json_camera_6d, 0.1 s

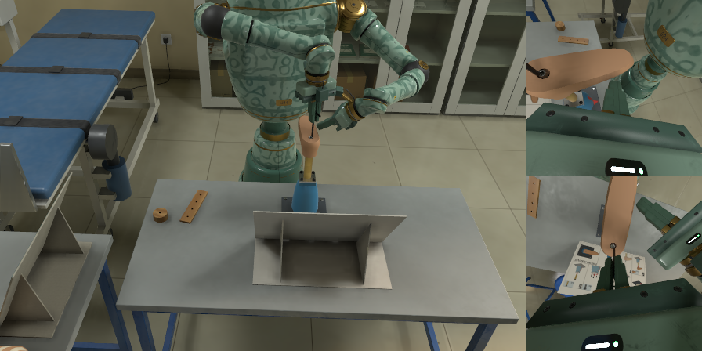R 152 -175 1419, 0 78 62, 89 -28 35, 4. L 191 -164 1549, -70 29 66, 44 -55 71, 0. Base. Camera 1868, 1 -78 -62
{"right": {"position": [0.152, -0.175, 1.419], "rotation": [-0.452, -0.552, 0.701, 0.892, -0.282, 0.353], "gripper": 0.004}, "left": {"position": [0.191, -0.164, 1.549], "rotation": [-0.565, -0.785, -0.255, 0.444, -0.549, 0.708], "gripper": 0.000}, "base": [0.000, 0.000, 0.000]}

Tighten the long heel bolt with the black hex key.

{"right": {"position": [0.153, -0.175, 1.420], "rotation": [-0.835, -0.339, 0.432, 0.550, -0.520, 0.654], "gripper": 0.000}, "left": {"position": [0.191, -0.164, 1.549], "rotation": [-0.565, -0.785, -0.255, 0.444, -0.549, 0.708], "gripper": 0.000}, "base": [0.000, 0.000, 0.000]}
